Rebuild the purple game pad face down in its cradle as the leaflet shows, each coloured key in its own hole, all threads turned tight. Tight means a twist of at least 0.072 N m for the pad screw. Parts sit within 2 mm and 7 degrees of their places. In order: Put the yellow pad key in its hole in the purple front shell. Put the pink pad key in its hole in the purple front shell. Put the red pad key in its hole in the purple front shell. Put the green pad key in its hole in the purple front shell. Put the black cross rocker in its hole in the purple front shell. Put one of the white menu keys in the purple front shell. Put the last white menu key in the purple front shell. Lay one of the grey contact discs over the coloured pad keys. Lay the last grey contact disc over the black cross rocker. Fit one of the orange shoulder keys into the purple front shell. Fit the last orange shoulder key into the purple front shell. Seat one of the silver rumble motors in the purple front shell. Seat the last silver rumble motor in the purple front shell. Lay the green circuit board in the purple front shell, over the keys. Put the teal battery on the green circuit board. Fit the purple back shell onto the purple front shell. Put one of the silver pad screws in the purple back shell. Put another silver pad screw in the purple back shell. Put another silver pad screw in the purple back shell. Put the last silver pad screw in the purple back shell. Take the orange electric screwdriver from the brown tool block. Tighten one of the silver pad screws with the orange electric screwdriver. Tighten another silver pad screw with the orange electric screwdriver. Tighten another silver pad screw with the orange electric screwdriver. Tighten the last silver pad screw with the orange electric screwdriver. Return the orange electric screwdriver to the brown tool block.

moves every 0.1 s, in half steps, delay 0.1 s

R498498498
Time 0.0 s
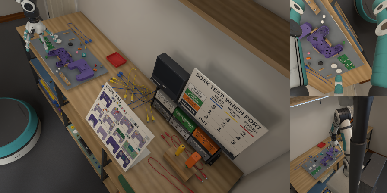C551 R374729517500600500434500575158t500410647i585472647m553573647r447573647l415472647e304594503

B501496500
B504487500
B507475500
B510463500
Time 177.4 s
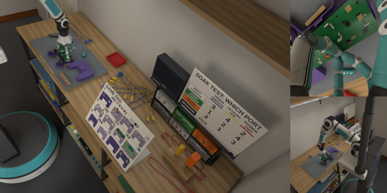C551 R399780562500600500580500560012t500486633i591471644m508511633r492511633l410470644e365630521

Rl498500499
Ri502499499
Rl498500499
R500500496500496500500
R500504496500492500500
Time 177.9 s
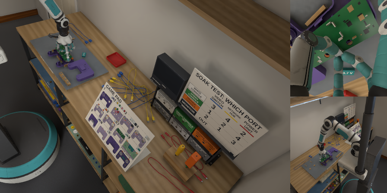C551 R399780562500600500580500560011t500486633i593470643m508511634r492511633l407470643e365630521

R500504496
R500502496
R500502498
R498504498
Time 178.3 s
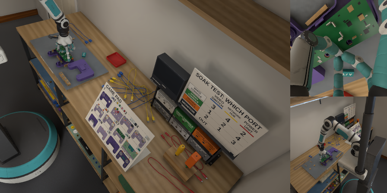C551 R399781561500600500578500563011t500486633i593470643m508511634r492511633l407470643e366631522

hold
Rr502498498
hold
hold
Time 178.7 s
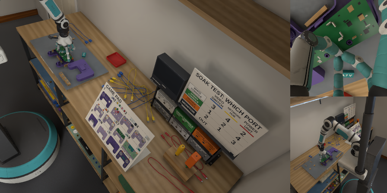C551 R398782561500600500578500563011t500486633i593470643m508511634r492511633l407470643e366631522

R500504498
R500510498
R500512496
R500510496t500503498m499497498
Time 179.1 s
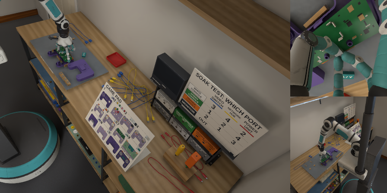C551 R398784561500600500578500563011t500486633i593470643m508511634r492511633l407470643e366633523

R500504498t500501499m500499499r500499499
R500500498t500499500m500501500r499500500
Rr499501500
Rt500498500m501501500
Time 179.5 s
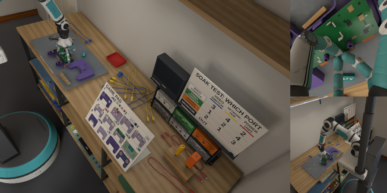C551 R398785561500600500578500563012t500486633i593470643m508511633r491511633l407470643e367633523

Rt500496500i507498496m503503500r498503500l493497496
Rt500496500i512496493m503504499r498504500l487495492
Ri513496492l485495490
Ri512496491l488496491
